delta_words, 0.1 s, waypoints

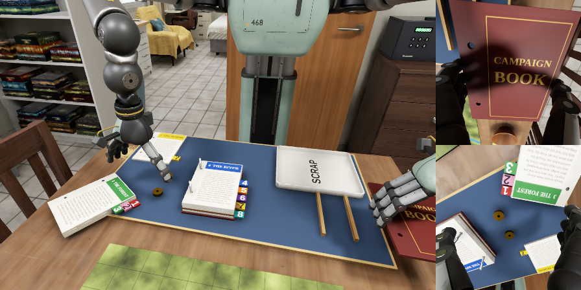R -199 396 519, -2 100 0, -84 -2 54, 126, tips 0 -91 135, 23 87 139, 0 87 139, -23 86 139. L 381 386 337, -4 100 1, 98 4 -21, 126, tips 0 78 143, 23 -72 146, 0 -72 146, -23 -72 146. Base. Camera 506, 0 54 84, 100 1 0

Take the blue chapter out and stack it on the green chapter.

R right 60 up 4 away 14 ccw 7 tipright 1 close 1t500502502i500501499m500501499r500501499 L right 0 close 8t500480507i500509502m500511503r500510503 B500500500
